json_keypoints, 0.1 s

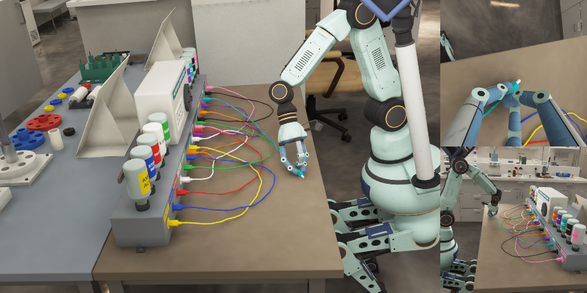R 305 253 24, -20 53 -82, 67 69 29, 7, tips 0 -11 148, -9 -5 127, -10 8 148. Base. Camera 381 1471 767, 12 -87 -47, -99 -9 -9
{"arm": {"points": [328.4, 188.4, 122.6, 295.7, 243.1, 20.0, 313.9, 261.9, 27.9], "thumb": [0.0, -11.1, 148.3], "index": [-9.5, -5.5, 127.3], "middle": [-10.0, 8.2, 148.3]}, "base": [0.0, 0.0, 0.000]}

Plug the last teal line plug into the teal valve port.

{"arm": {"points": [328.4, 188.6, 122.4, 298.1, 245.8, 20.8, 311.4, 259.6, 26.6], "thumb": [0.0, 2.9, 143.3], "index": [-9.7, -5.5, 127.1], "middle": [2.6, -3.0, 141.9]}, "base": [0.1, 0.0, 0.000]}
